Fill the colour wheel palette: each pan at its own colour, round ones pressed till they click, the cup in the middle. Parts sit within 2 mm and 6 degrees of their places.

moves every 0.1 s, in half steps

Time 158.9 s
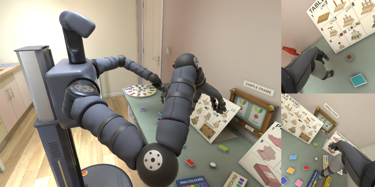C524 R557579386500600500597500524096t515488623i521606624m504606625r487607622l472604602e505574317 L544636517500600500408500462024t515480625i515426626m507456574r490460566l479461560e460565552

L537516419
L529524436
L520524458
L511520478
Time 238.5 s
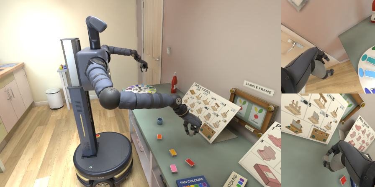C524 R562635425500600499599499489009t516529624i516563626m506544563r490542557l478542551e463572401 L505616662500600500409500458019t516477625i515430626m507457574r490460566l479461560e404557669

R462500603502482501500m500501499r500501499
R465500602502482501500
R464500604502482501500
R464500604499482502500
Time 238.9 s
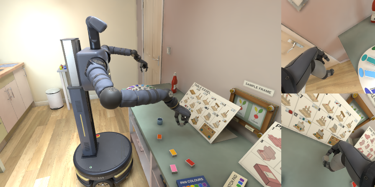C524 R555635447500600500600500503010t516529624i516563626m506545563r490542556l478542551e465572401 L505616662500600500409500458019t516477625i515430626m507457574r490460566l479461560e404558669

R463500602499484502500
R465500602500484500500
R465500602502482501500
R462500603502482501500e534514524
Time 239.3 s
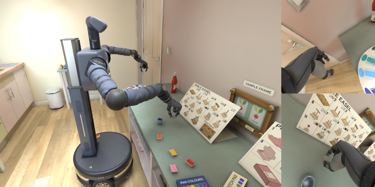C524 R547635470500600500599500515010t516529624i516563626m506545563r490542556l478542551e470576405 L505616662500600500409500458019t516477625i515430626m507457574r490460566l479461560e404558669

R462500603500482500500e541514530
R464500604500482500500
R464502604500484500500
R463502602502484501500
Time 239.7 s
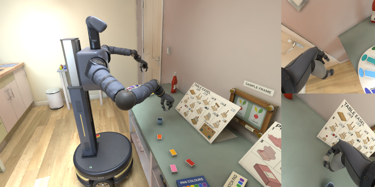C524 R541635489500600500596500527010t516529624i516563626m506545563r490542556l478542551e480580413 L505616662500600500409500458019t516477625i515430626m507457574r490460566l479461560e404558669

R465500602502482501500
R465498602500482500500e552520561
R462500603500482500500e552518567
R464498604500484500500e548522572
